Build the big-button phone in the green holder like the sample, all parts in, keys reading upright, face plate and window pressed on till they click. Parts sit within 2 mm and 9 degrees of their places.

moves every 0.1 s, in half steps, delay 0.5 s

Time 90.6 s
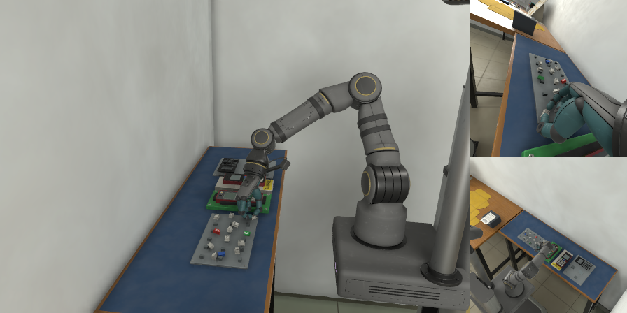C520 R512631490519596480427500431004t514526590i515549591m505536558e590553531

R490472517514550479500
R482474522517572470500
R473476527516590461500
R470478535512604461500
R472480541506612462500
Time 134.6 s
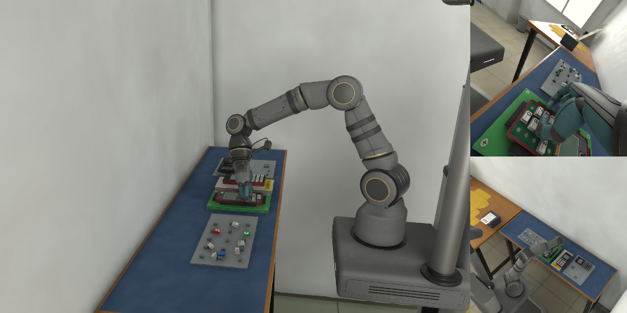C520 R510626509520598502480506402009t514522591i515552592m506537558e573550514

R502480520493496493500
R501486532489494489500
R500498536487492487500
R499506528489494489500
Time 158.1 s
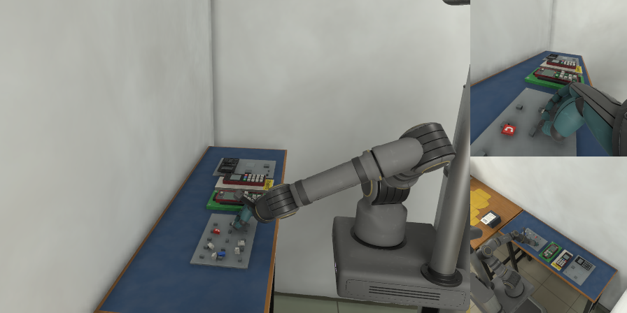C520 R500630480438577515521498598000t515529591i516547592m505536557e598565445

Re512588461
Re510596465
Re503598470
Re500604476
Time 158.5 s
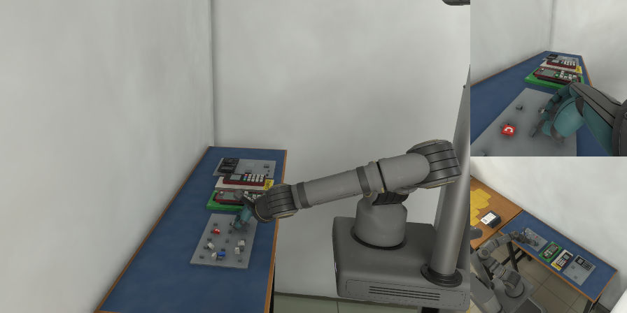C520 R500630480438577515522498598000t515529591i516547592m505536557e600572440

R500498502e498596484
R502490500e499562492
R504480504496494500500
R504470517486478499500
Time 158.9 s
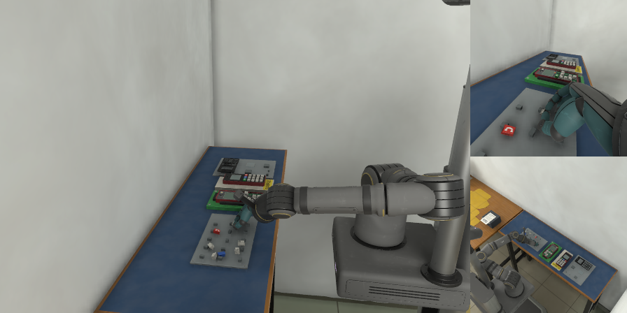C520 R500630480438577515522498598000t515529591i516547592m505536557e602586433

R501468534474458495500e516402518
R494468556463436490500e498344542
R489472573457420484500e465312573
R491478586460412480500e433302608
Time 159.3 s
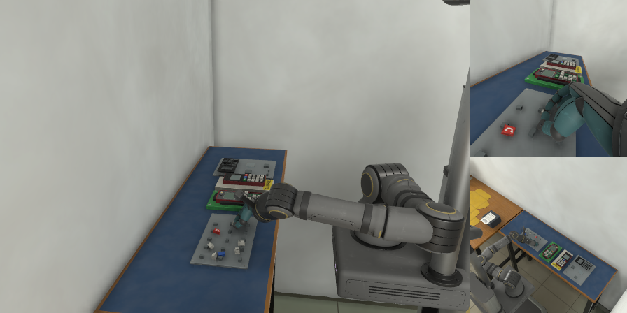C520 R500629480438577515521498598000t515530591i516547592m505536557e602602429

R495486592464408476500e407326631
R507490595474402475500e402352659
R518492598486392475500e410380680
R536494598504388482500
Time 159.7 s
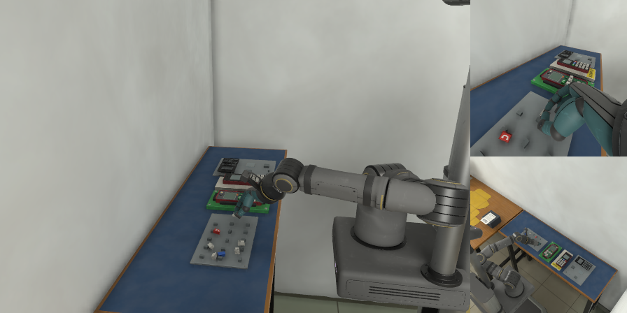C520 R500624484441579487496513599000t515530591i516547592m505536557e604589432

R551494594521388492500
R561498578531398507500
R562502562534410517500e524476563
R554510544530430523500
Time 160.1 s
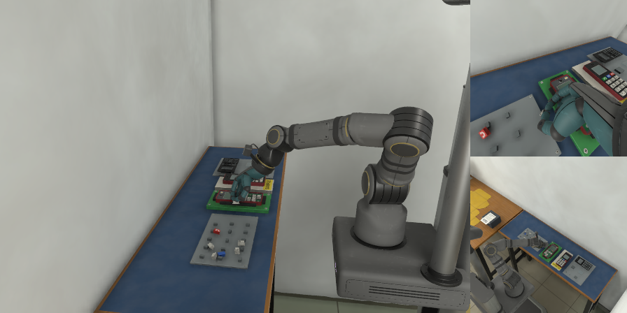C520 R501622498471579447451536580000t515530591i516547592m505536557e590559452

R541516530522446522500
R524516517515466516500
R511510509
hold
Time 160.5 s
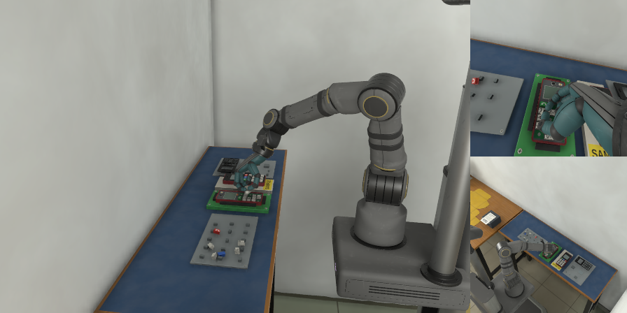C520 R510621513508586450414532540000t515530591i516547592m505536557e584546478

hold
hold
hold
hold
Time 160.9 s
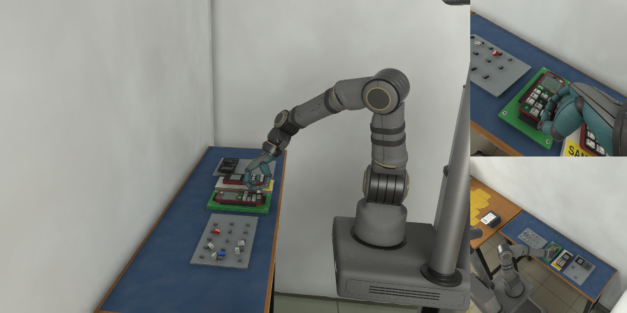C520 R517624518511593464403517515000t515530591i516547592m505536557e588544484

R500506502508508497500
R500510502515512495500
R500514500515512495500
R500510500
R496508500
R494504497
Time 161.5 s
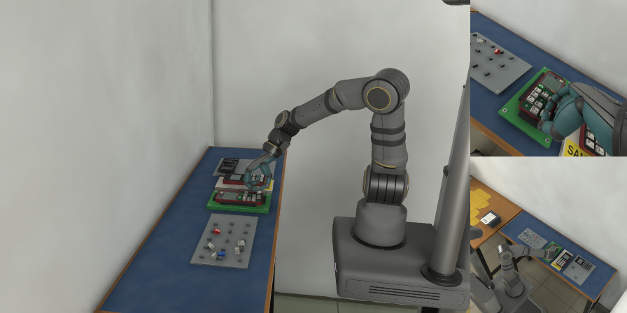C520 R517624518511593465402517514000t515530591i516547592m505536557e588543484

hold
hold
hold
hold
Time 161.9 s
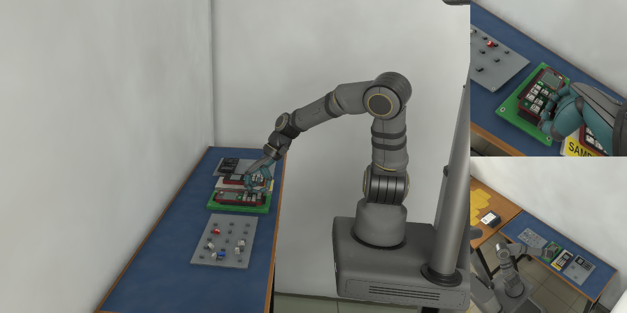C520 R518626518511595471404518521000t515530591i516547592m505536557e587545478

Rt500502499i500499499
Rt501500500i500500501
Rt500499500i500501500
Rt500498500i500502500
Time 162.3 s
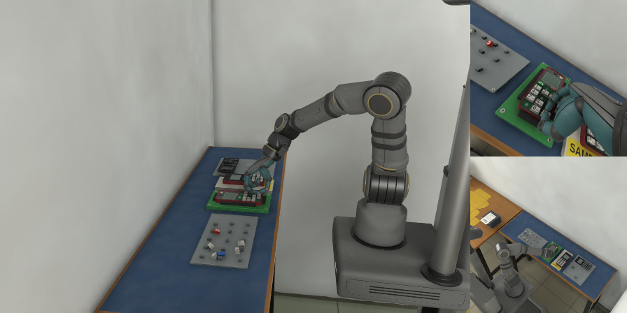C520 R517626518511595471404518521000t515529591i516546592m505536557e587545478

Rt500497500i500503500
Rt500497500i500504500
Rt500499500i499505500m500500502
Rm500500503
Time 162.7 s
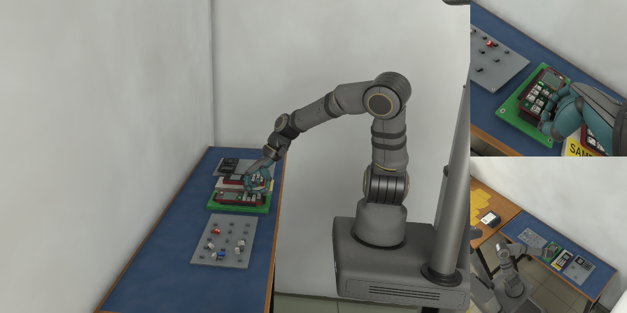C520 R517627518511595471404518521000t515528591i516546592m505536557e587545478

Rm500500504
hold
hold
Ri499501500
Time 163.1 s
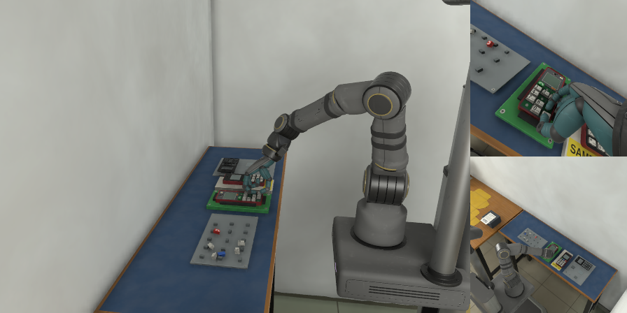C520 R517627518511595471404518521005t515526591i516549592m505536557e587545478

hold
hold
R498490500t500495500i499507501
R496480498500502500500i499508501
R492474483498512496500i498508500m500500501
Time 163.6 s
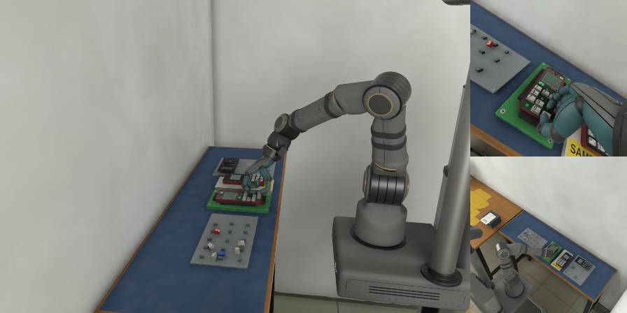C520 R517627518511595471404517521006t515526591i515552591m505536562e587545478

R486474462495526489500i499503500
R474480433490542483500i500499500
R465486408486556479500
R457494385484570480500
R454498373483578486500
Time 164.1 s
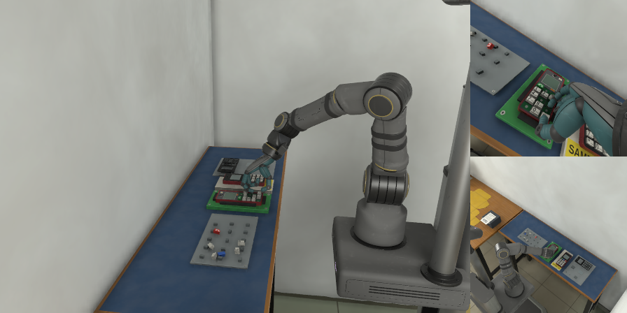C520 R517625518511595471404517521011t515523591i514556592m505536562e587545477

R453500363488586495500
R456500359496588504500
R456500357511592511500
R456502355522592516500
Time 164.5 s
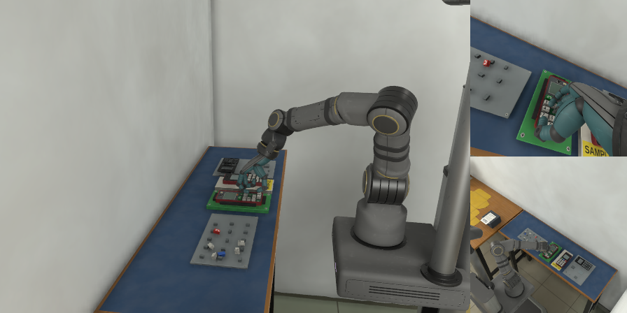C520 R513621508511593464412526539014t515521591i514558592m505536562e586551464

R454510353538594518500
R454520355549592517500e470660455
R457528367555588512500e427634483
R461534388554578505500e394594512
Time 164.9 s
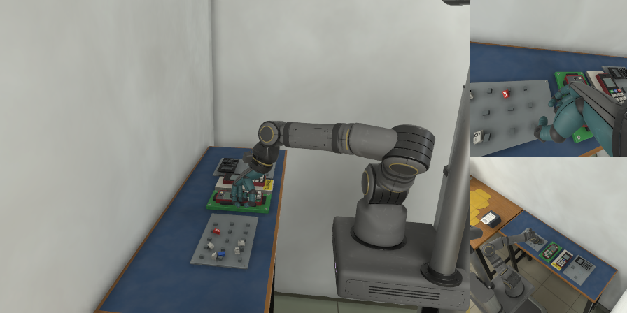C520 R504621483494590457445533577014t515521591i514558592m505536562e589566445

R472534421542560502500
R479532448530542499500
R488518475516524500500
hold
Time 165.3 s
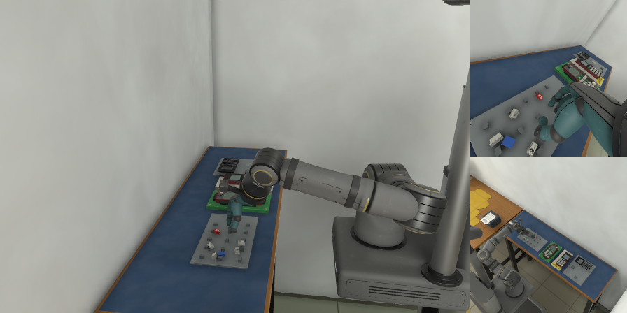C520 R497622462472594482484514598014t515521591i514558592m505536562e592592431

hold
hold
hold
hold
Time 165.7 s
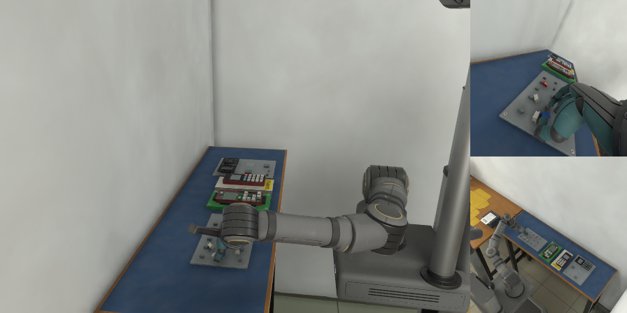C520 R492629446470593523525484596014t515521591i514558592m505536562e576605434

hold
R500498502
hold
hold
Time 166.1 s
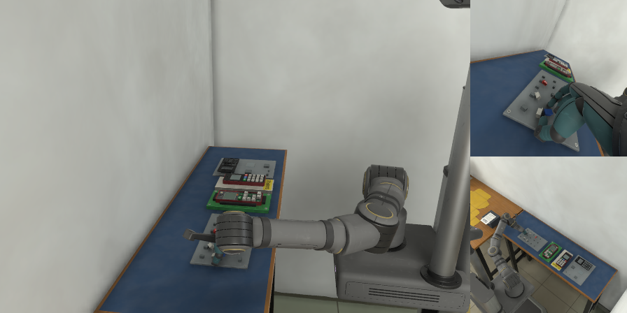C520 R491629445471592525527483595014t515521591i514558592m505536562e572606435

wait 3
R494502503500496500500
R487506505500492500500
R483508504500490500500
R485508505500490500500
hold
R496502504
hold
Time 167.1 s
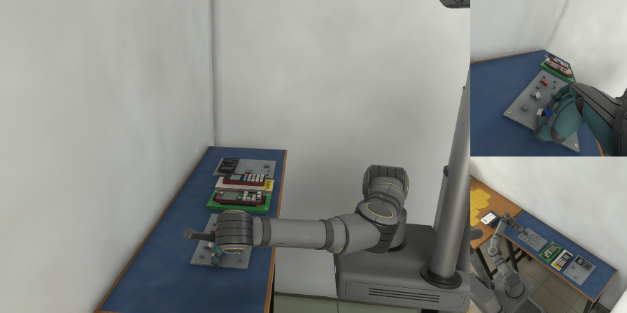C520 R491629445471592525526483595014t515521591i514558592m505536562e572606435

hold
Rt500505500i501494500
hold
hold
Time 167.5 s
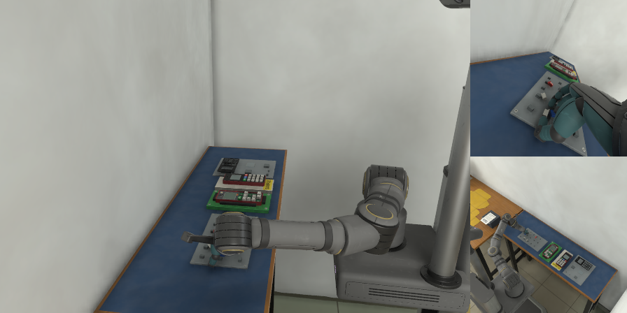C520 R489631446470592523522483596014t515521591i514558592m505536562e572606435

Ri501494500
Ri501495500
Rt500502500i501494500
Rt500499499i500499499
Rt500501498i500498498m500500498
Rm500500497
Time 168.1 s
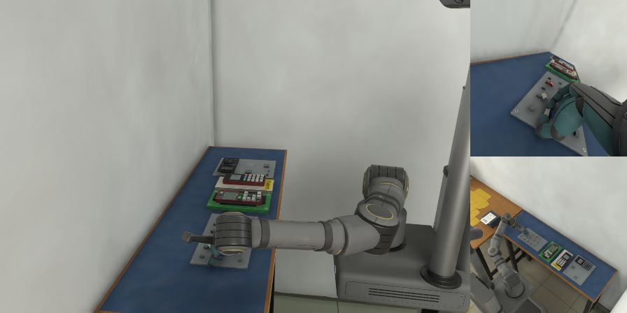C520 R488631446470592523522483596007t515525591i515553592m506536562e572606435

Rt500503499i500497499
Rm500500497
hold
hold
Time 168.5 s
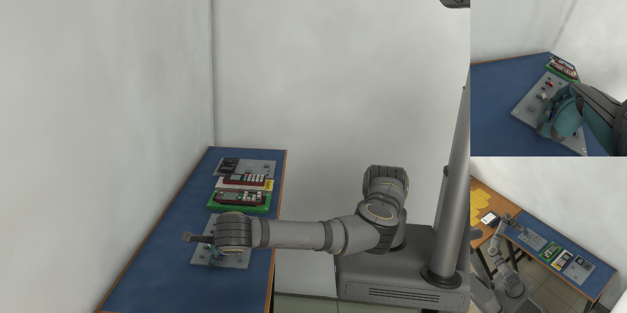C520 R488631446470592523522483596004t515525591i516548593m506536562e572606435

Rm500500499
R500494500
R500486502
R499476512500494500500
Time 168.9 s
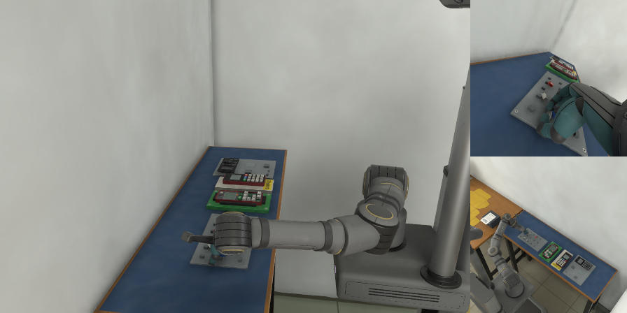C520 R488631446470592523522483596003t515526590i515548591m506536559e572606435

R499470534500482500500t500502500i500498500
R500472564498466500500i500498500
R498480596498450500500t500504501i500497501m500500505e579502474
R500490582500458500500t500505501i500497500e564502480
R501496552
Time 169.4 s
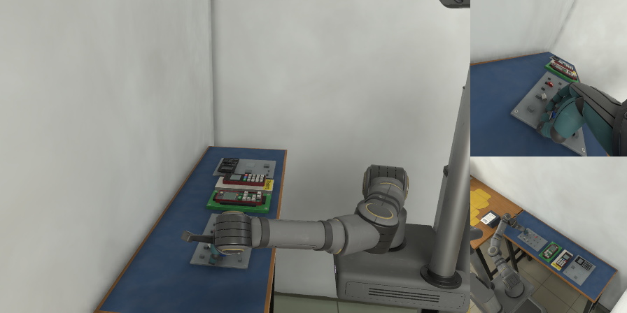C520 R488630446470592523521483596002t515527590i516546591m506536558e572606435

Rt500504500
Rt500505500
Rt500501499i500498499
Rm500500499
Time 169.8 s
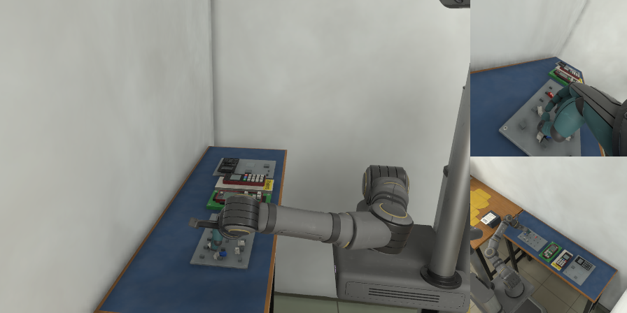C520 R488626454467593517506484599000t515529590i516544591m506536558e580604432

Rt500497499i500502499
Rt500493500i499509500m499500500
Rt500490500i498513500
Rt500492500m500500501
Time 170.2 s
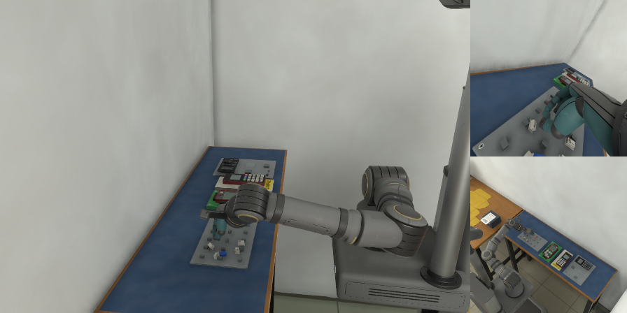C520 R488625460465593514495483598000t515534591i516543592m506536562e585605431

Ri499506500
hold
hold
hold
hold
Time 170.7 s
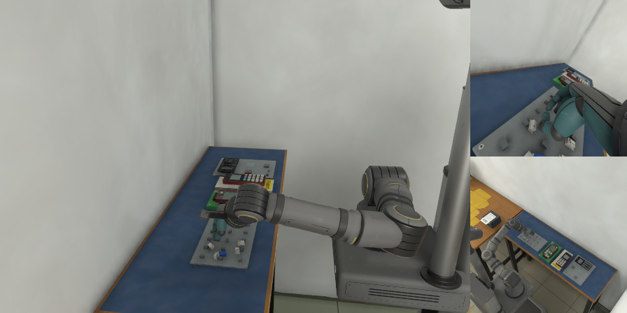C520 R488625460465593514495483598000t514530590i515548591m505536562e585605431

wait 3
R508486499498500498500
R519474492494498497500
R542474482488498495500
R561486472485496492500
R572510467481496490500
R569528469481496490500
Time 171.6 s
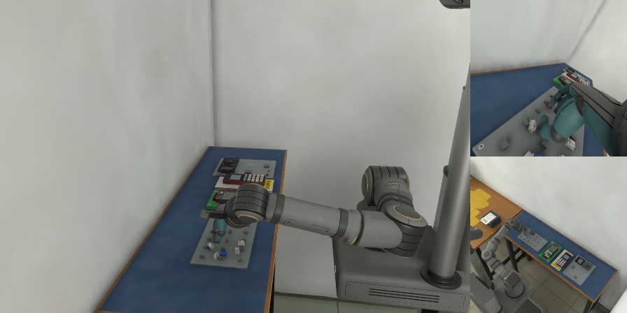C520 R488625460465593514495483598010t514523590i514556592m506536562e585605431

R553540477483498490500
R531540487487498493500
R515528495
hold
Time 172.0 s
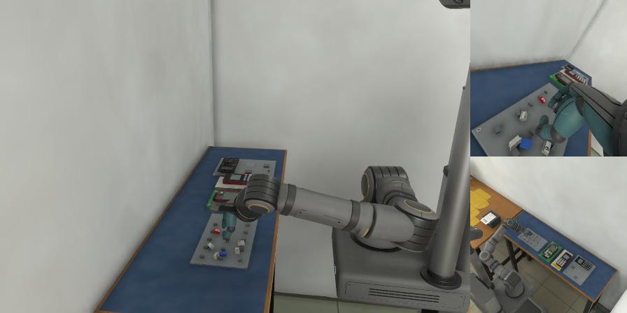C520 R495622456467594508493490599010t514523590i514556592m506536562e589601430

hold
hold
hold
hold
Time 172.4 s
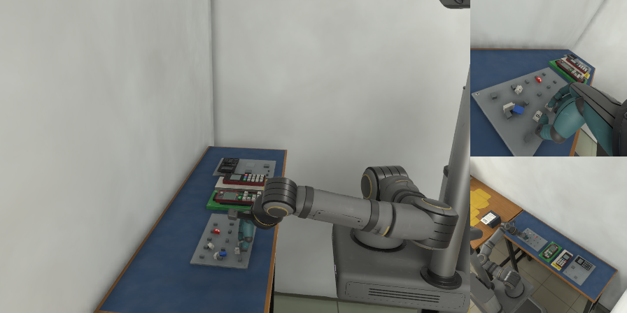C520 R504628452472596498491499600010t514523590i514556592m506536562e599600430

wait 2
R492504501
R486506501500502500500
R482508500
R484506500
R490504501
hold
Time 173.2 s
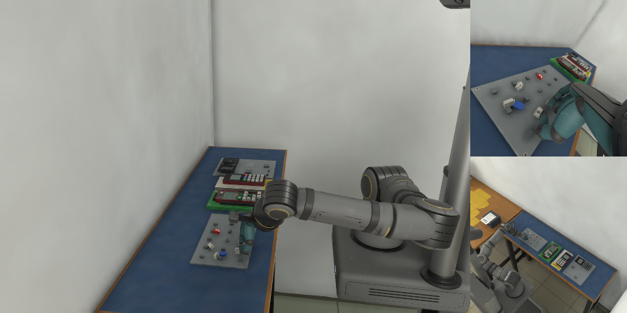C520 R504629452472596498491500600010t514523590i514556592m506536562e599600430

hold
hold
Rt500505500i500495500
hold
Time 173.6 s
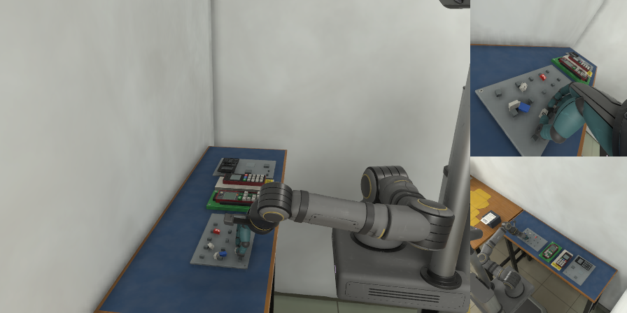C520 R502630452472596498492500600010t514523590i514556592m506536562e597600430

hold
Ri501495500
Ri501495500
Rt500501500i500497500
Rt500499499i500499499m500500499
Rt500500498m500500498
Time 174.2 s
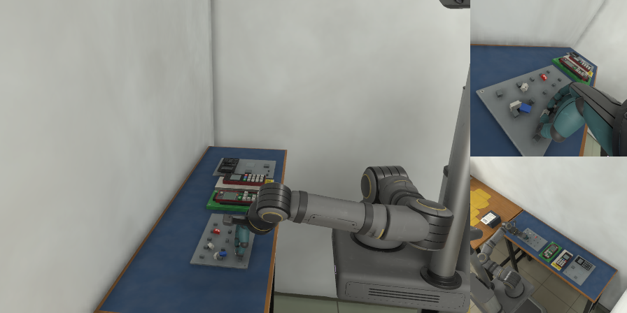C520 R502631452472596498492500600006t514526590i515553592m506536562e596600430

Rt501503498i501497498m500500497
hold
Rm500500497
Rt500502499i500497499
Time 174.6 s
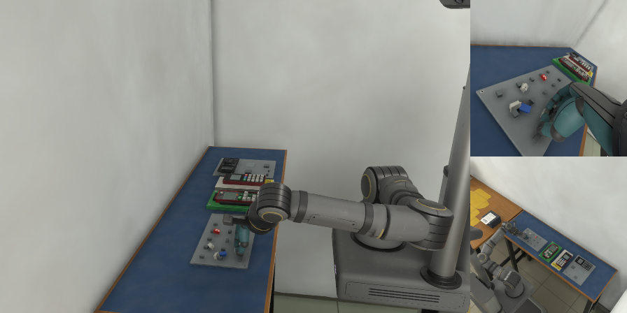C520 R502631452472596498492500600003t514527591i515549592m506536562e596600430

hold
hold
R498490502
R500480504
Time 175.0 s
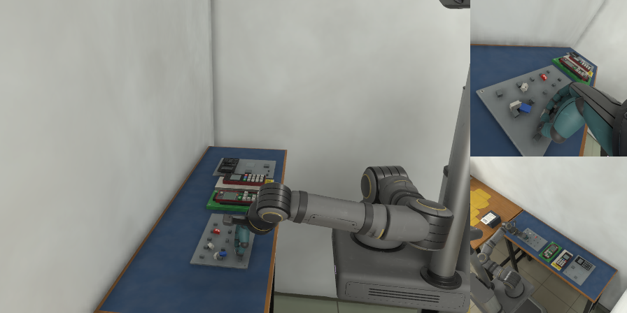C520 R502631452472596498492500600004t515527590i515549591m506536560e596600430

R502468520498504500500
R508464543498506500500
R514460578496510500500
R520462604496514500500
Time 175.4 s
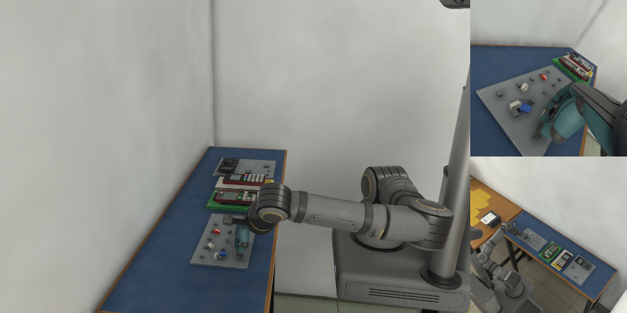C520 R502631452472596498492500600004t515526590i515549592m506536558e596600430

R525468631494518501500e493476505
R528478645494520501500e483478506
R529488654494520503500e477478508
R531496658494520501500e467472511
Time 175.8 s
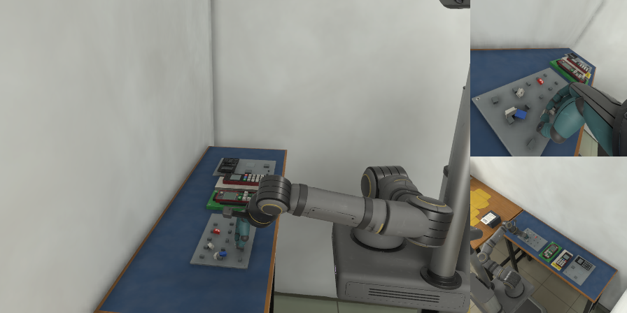C520 R502627454472596498494500600004t515526590i515549592m506536558e596598430

R531502658494520501500e458468514
R531504656496520502500e448468519
R528506643496518504500e446468521
R524510625498516504500
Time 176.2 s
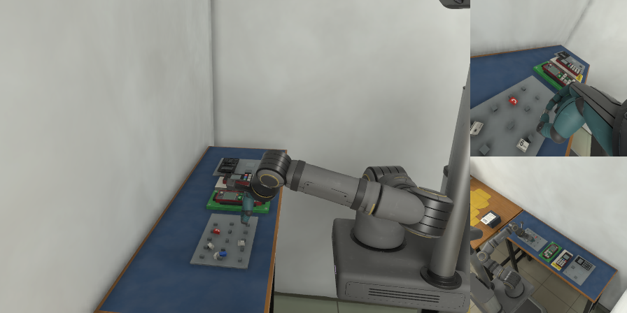C520 R505621470472596497501503600004t515526590i515549592m506536558e595594431

R519514596498512502500
R512520565498510502500
R506516537
hold
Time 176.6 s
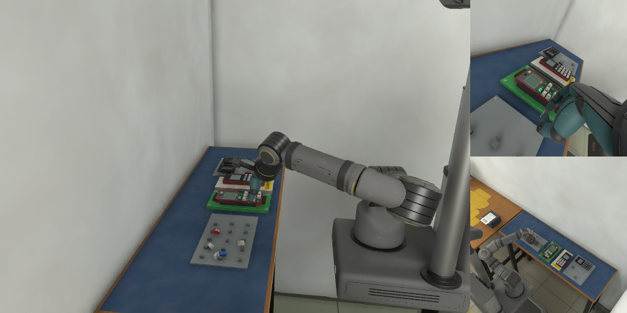C520 R511621499470595496514508599004t515526590i515549592m506536558e589588433

hold
R500500502
hold
hold
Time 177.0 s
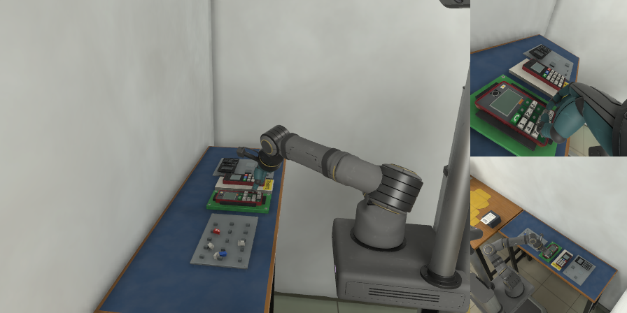C520 R514623517469595497521511597004t515526590i515549592m506536558e581584437

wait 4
R498506502500494484500e483486506
R496512502499490470500
R496514502499490470500
R498514502
R498506504
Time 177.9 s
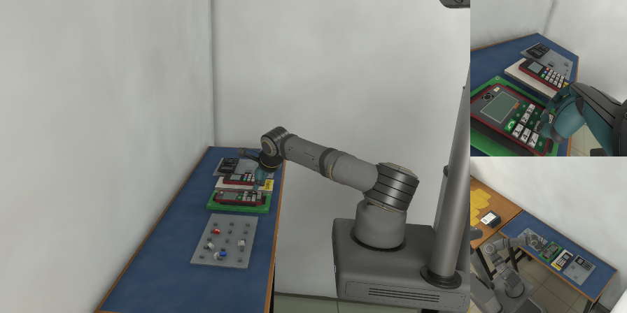C520 R515624519468595497522511597004t515526590i515549592m506536558e580583438

R495502506498500500500
R495500508
hold
hold
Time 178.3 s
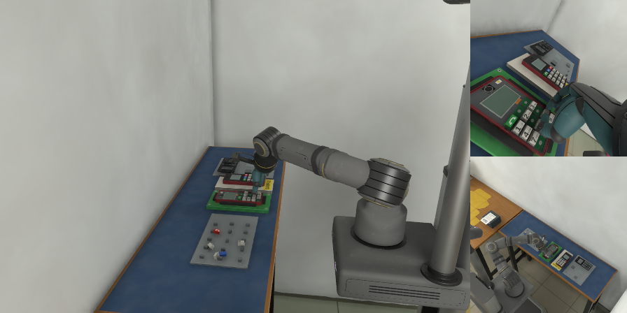C520 R515626519481598496519508598004t515526590i515549592m506536558e576581439

hold
Rt500502500i500499500
Rt501500500i500499500
Rt500499500i500501500
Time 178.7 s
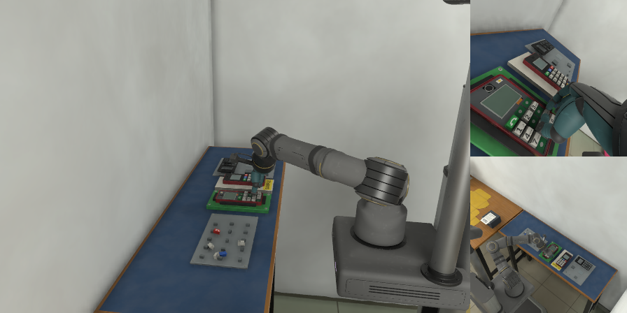C520 R514627520482598495519509598004t514526590i515548592m506536558e575581440

Rt500498500i500502500
Rt500497500i500504500
Rt500497500
Rt500499500i499504500m500500502
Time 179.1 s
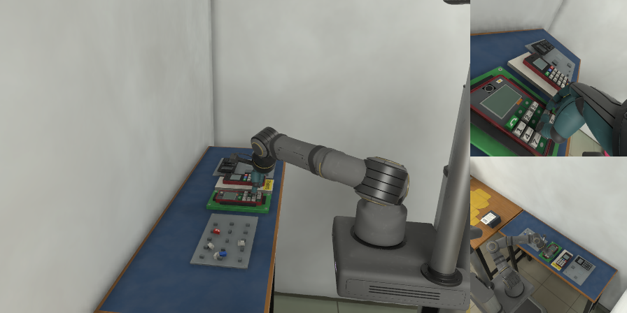C520 R514627520482598495519509598004t514526591i515548592m506536558e575581440

Ri499503500
Rt500501500
hold
hold
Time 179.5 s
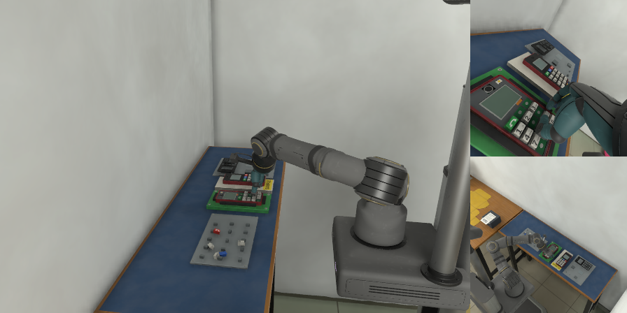C520 R514627520482598495519509598008t514523591i515551592m506536558e575581440

Rt500501500m500500501
R500498502m500500502
R500482502
R500460502
R500432500m500500501
R500416502
R500418502
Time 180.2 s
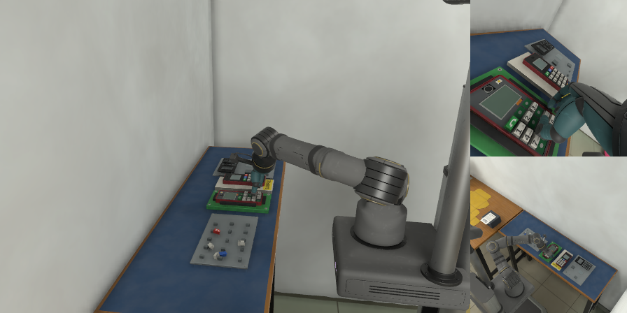C520 R514627520482598495519509598009t514523591i515554592m506536560e575581440

R500430502
R500456502
R500478502
hold
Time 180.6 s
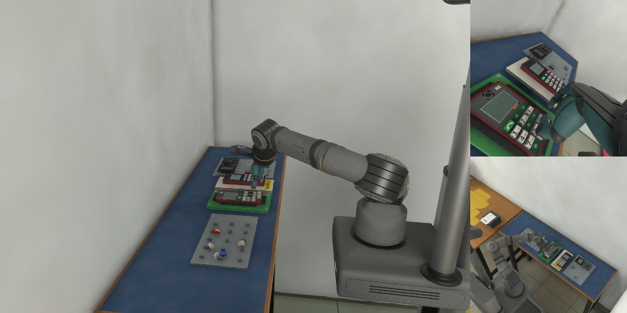C520 R514621520482598495519509598009t514524591i515554592m506536562e575580440

hold
hold
hold
hold
